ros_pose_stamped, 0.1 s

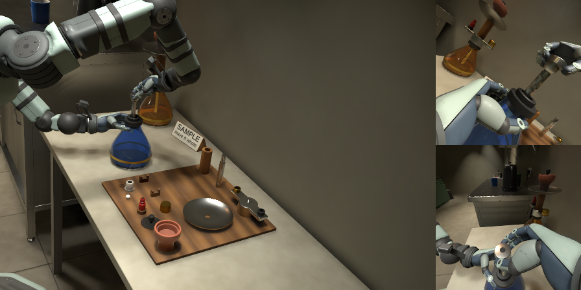R 472 -240 234, -36 63 -69, 90 43 -8, 23, tips 11 19 104, 20 56 105, 4 53 105, -9 37 47. L 475 -237 126, -1 -100 1, -100 1 -1, 46, tips 14 -5 104, 18 -62 105, 4 -65 105, -10 -72 102. Base. Camera -751 -937 834, 84 28 -46, 39 -91 15
right_pose: {position: {x: 0.4723, y: -0.2400, z: 0.2344}, orientation: {x: -0.504, y: -0.770, z: -0.179, w: 0.348}}
right_gripper: {position: 0.0226}
right_thumb: {thumb_x: 0.0112, thumb_y: 0.0189, thumb_z: 0.1043}
right_index: {index_x: 0.0204, index_y: 0.0556, index_z: 0.1052}
right_middle: {middle_x: 0.0042, middle_y: 0.0527, middle_z: 0.1047}
right_ring: {ring_x: -0.0087, ring_y: 0.0366, ring_z: 0.0465}
left_pose: {position: {x: 0.4752, y: -0.2368, z: 0.1261}, orientation: {x: 0.493, y: -0.502, z: 0.501, w: 0.504}}
left_gripper: {position: 0.0459}
left_thumb: {thumb_x: 0.0138, thumb_y: -0.0049, thumb_z: 0.1043}
left_index: {index_x: 0.0184, index_y: -0.0620, index_z: 0.1055}
left_middle: {middle_x: 0.0044, middle_y: -0.0649, middle_z: 0.1049}
left_ring: {ring_x: -0.0095, ring_y: -0.0724, ring_z: 0.1020}
base: {forward: 0.0000, left: 0.0000, turn_left: 0.000}

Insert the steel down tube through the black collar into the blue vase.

right_pose: {position: {x: 0.4737, y: -0.2408, z: 0.1990}, orientation: {x: -0.503, y: -0.771, z: -0.181, w: 0.347}}
right_gripper: {position: 0.0080}
right_thumb: {thumb_x: 0.0148, thumb_y: 0.0417, thumb_z: 0.0975}
right_index: {index_x: 0.0182, index_y: 0.0419, index_z: 0.1005}
right_middle: {middle_x: 0.0042, middle_y: 0.0456, middle_z: 0.1016}
right_ring: {ring_x: -0.0087, ring_y: 0.0366, ring_z: 0.0464}
left_pose: {position: {x: 0.4758, y: -0.2368, z: 0.1189}, orientation: {x: 0.498, y: -0.505, z: 0.496, w: 0.501}}
left_gripper: {position: 0.0310}
left_thumb: {thumb_x: 0.0117, thumb_y: -0.0481, thumb_z: 0.0914}
left_index: {index_x: 0.0164, index_y: -0.0385, index_z: 0.0979}
left_middle: {middle_x: 0.0036, middle_y: -0.0529, middle_z: 0.1012}
left_ring: {ring_x: -0.0099, ring_y: -0.0677, ring_z: 0.1013}
base: {forward: 0.0000, left: 0.0002, turn_left: 0.000}
